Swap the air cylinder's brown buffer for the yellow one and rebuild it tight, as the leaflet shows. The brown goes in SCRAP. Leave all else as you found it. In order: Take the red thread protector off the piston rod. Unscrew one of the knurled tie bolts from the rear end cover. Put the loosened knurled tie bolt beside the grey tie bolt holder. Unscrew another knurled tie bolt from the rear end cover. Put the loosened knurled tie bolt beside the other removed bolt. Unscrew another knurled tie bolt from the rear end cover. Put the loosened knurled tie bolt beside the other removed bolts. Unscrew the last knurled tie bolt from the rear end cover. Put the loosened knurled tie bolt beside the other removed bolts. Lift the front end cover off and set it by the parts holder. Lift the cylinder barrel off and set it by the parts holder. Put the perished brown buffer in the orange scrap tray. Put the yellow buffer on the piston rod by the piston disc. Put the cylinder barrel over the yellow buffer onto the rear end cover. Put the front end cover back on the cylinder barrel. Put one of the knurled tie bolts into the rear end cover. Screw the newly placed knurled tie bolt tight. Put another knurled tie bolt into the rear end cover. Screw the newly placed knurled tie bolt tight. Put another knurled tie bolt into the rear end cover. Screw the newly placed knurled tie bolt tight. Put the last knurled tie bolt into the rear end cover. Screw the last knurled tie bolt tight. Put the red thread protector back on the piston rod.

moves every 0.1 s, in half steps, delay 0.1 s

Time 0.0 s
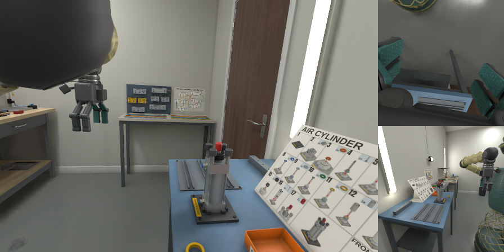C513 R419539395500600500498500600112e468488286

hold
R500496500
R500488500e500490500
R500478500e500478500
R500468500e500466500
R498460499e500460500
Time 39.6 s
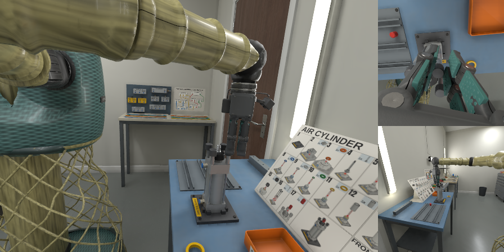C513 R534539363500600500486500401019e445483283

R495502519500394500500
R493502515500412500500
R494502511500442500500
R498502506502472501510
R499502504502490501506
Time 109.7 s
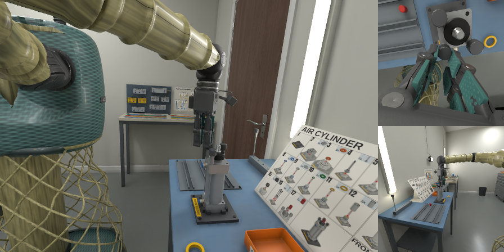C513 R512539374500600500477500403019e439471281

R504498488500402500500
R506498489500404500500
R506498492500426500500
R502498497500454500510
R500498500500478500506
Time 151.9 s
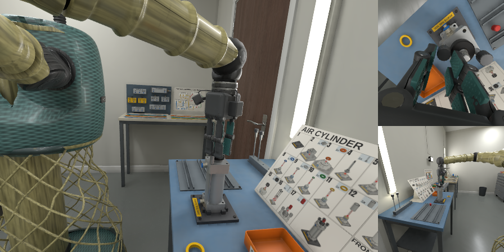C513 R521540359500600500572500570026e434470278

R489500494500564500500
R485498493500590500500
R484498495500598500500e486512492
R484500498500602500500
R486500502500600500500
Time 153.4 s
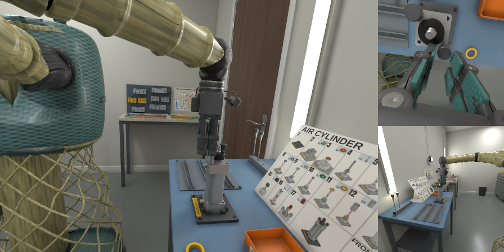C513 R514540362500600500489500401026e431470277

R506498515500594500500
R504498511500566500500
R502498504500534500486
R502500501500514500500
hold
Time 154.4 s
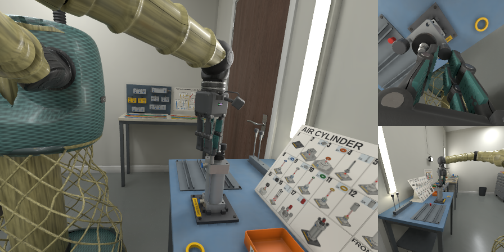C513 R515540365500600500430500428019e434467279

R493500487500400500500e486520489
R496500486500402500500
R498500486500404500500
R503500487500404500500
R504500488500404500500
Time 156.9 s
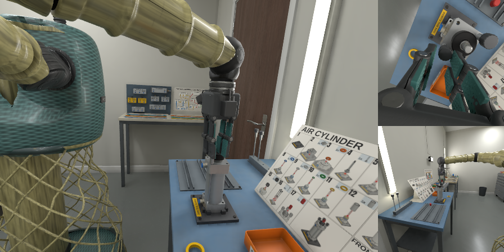C513 R519539358500600500599500517026e431471277

R485500503500600500500e491508495
R485498503500596500500e492506497
R485500506500596500500e495506496
R487500510500598500500
R490500513500598500500
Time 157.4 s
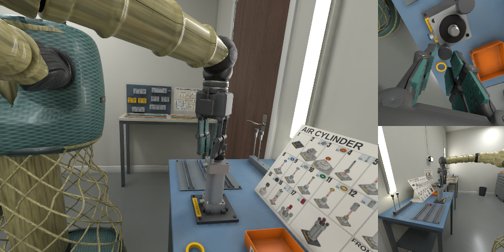C513 R515540359500600500572500431026e429472276

R492498514500596500500
R493498515500596500500
R495498516500596500500
R499500517500596500500
R502500517500598500500
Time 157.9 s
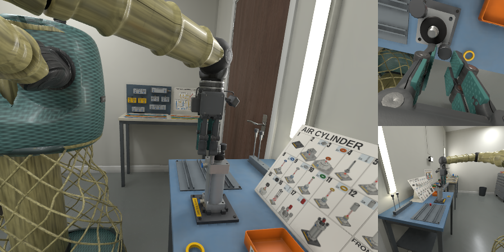C513 R513540362500600500499500400026e430470276

R506498515500600500500
R507498513500596500500e511496506
R504500508500566500500e508498506
R502500504500532500486e503498502
R500498503500512500500
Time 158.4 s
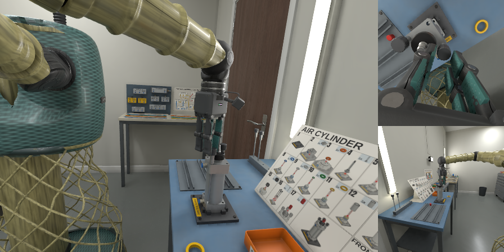C513 R515540365500600500430500429025e433468278

hold
hold
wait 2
R495498496500458500500
R492498491500414500500
R491498488500400500500
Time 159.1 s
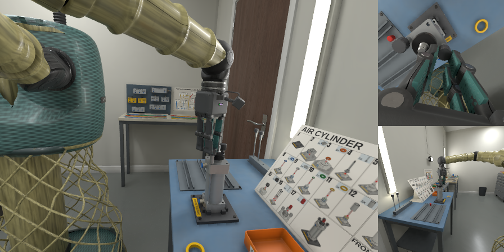C513 R515540365500600500437500423019e433468278

R494498488500404500500
R497498488500404500500
R500498487500404500500
R503498487500404500500
R506498489500402500500e497510498
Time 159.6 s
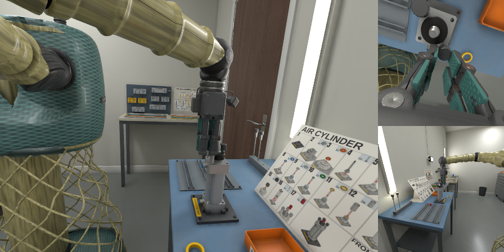C513 R514540361500600500524500403019e430470276

R507498491500404500500e498514496
R509498492502404501500
R511498496500404500500
R512498497500404500500
R513498500500402500500
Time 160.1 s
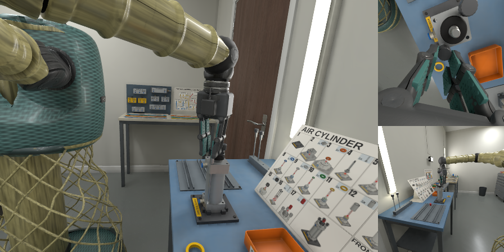C513 R516540358500600500592500460019e430472276

R513498503500398500500
R513498506500398500500
R514498508500400500500
R508498509500418500500
R505498507500450500500
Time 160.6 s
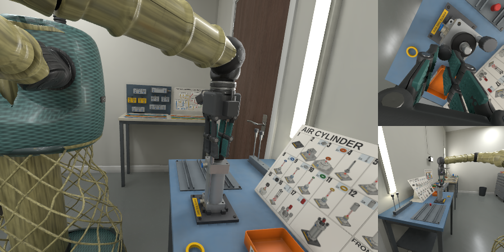C513 R521539358500600500582500558019e433470278

R502498504500478500510
R499498504500492500506
hold
R499500502
R497500498500524500500
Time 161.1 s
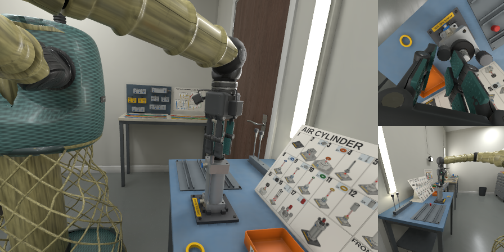C513 R521539359500600500571500570026e434470278

R489500494500564500500e489508494
R485498493500592500500e486512492
R484498495500602500500e488510493
R486498499500600500500
R485500503500598500500
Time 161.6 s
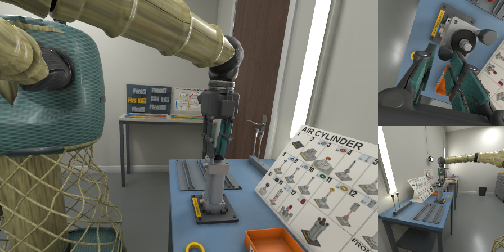C513 R519539358500600500599500517026e431472277

R485500506500596500500
R487498507500596500500
R488498509500596500500
R489500511500598500500
R492500514500596500500
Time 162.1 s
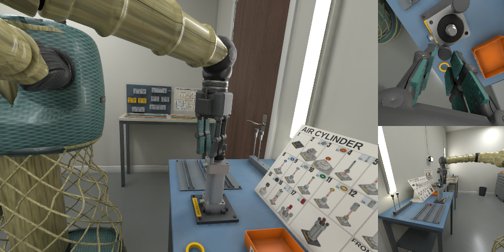C513 R515539359500600500573500431026e429472276

R493498515500596500500e505496504
R495498516500596500500e506500502
R498500516500598500500
R503500515500596500500
R505500517500598500500
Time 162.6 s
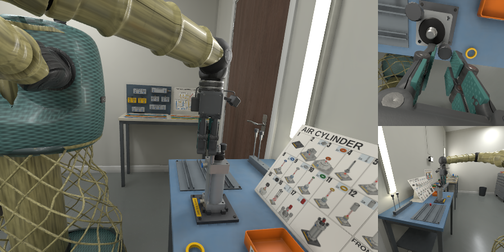C513 R513539362500600500489500401026e431470277

R506498515500594500500
R505498509500566500500
R502498504500534500486
R500498503500514500500
R499500502
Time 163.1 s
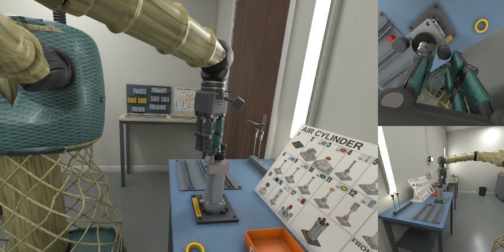C513 R515539365500600500429500430026e433467279

hold
hold
hold
R495500496500456500500
R492500491500414500500
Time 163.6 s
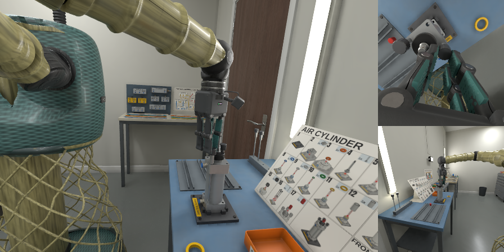C513 R515539365500600500430500428019e434467279

R493500487500402500500e484520488
R496500486500402500500
R498500486500404500500
R501500488500404500500
R504500488500404500500
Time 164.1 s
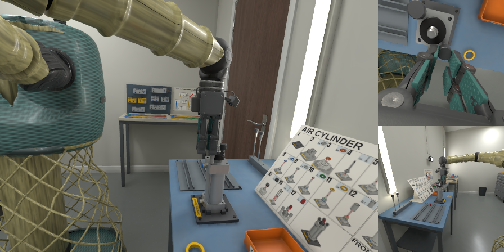C513 R514539361500600500515500401019e430471276

R506500489502402501500
R507498491502402501500
R511498493500402500500
R511498496500404500500
R514500498500404500500
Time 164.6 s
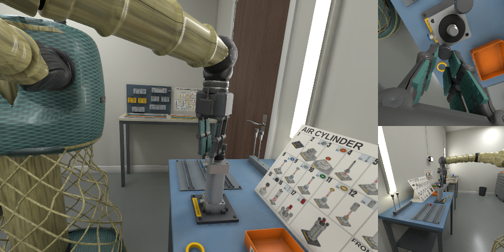C513 R516539358500600500588500452019e429471276

R514500501500402500500e511502506
R515500504500400500500e512506504
R513500506500398500500
R513500510500398500500
R510500510500418500500
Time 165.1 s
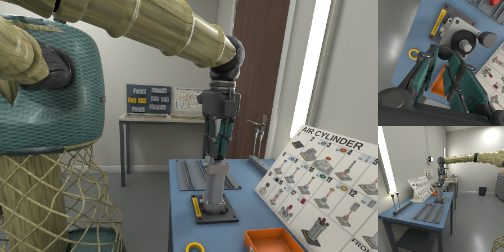C513 R520539358500600500590500543019e432471277

R504500508500452500500
R501500506500478500510
R498500503500492500506
hold
hold
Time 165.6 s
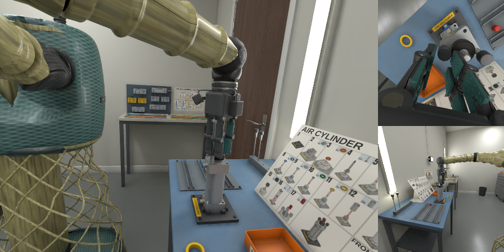C513 R521539359500600500571500570026e433471278

R497498500500524500500
R491498495500564500500
R485498493500592500500
R484498495500600500500
R486500499500602500500
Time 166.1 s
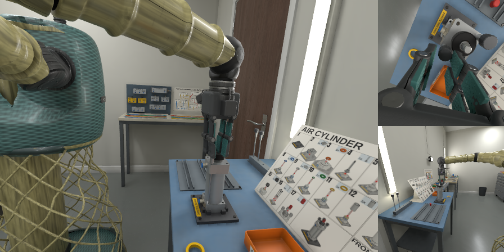C513 R519539358500600500596500527026e432471277

R486500502500600500500
R485498506500596500500e494506498
R484498508500596500500e494504498
R487500510500598500500e498502499
R490500513500598500500e503498502
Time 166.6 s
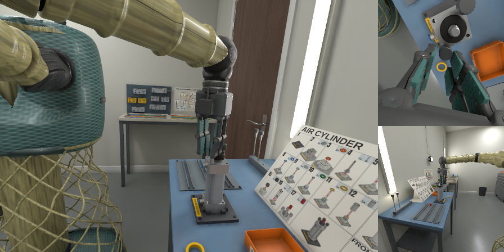C513 R515539359500600500579500438026e429472276

R492500514500596500500e503496502
R493498515500596500500e506494505
R496498515500596500500e506494502
R499500514500596500500
R502500514500596500500
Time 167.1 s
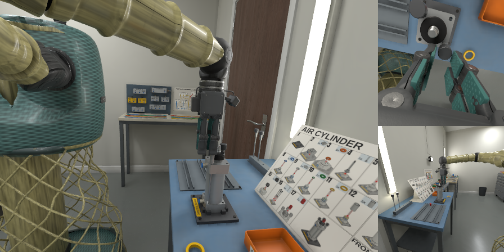C513 R513539362500600500499500400026e430471276

R505500517500600500500
R506498515500596500500
R504498511500566500500
R502498504500534500486
hold
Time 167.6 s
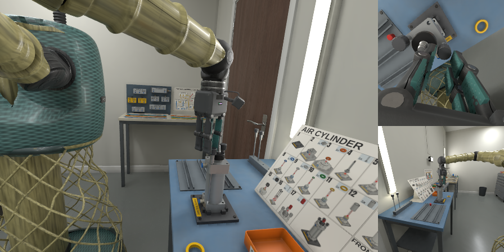C513 R515539365500600500430500429025e433468278

R499500502
R499500502
hold
hold
R497500495500458500500
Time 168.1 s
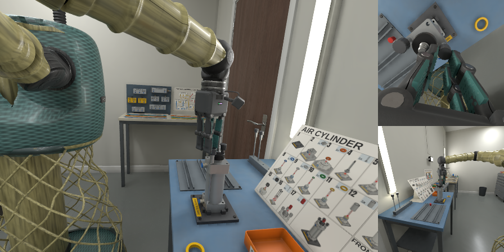C513 R515539365500600500428500431019e434467279

R493500489500416500500
R493500487501402498500
R496500486500404500500e486520489
R498498486500404500500
R503498487500404500500
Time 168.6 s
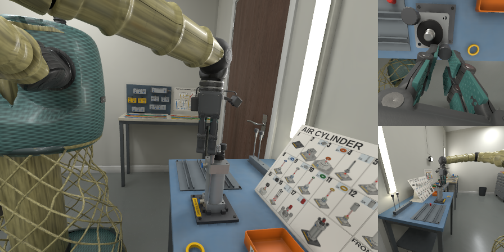C513 R513539362500600500497500400019e431470277

R504498488500404500500
R506500489500404500500
R507500491500402500500
R511498493500402500500
R512498497500404500500
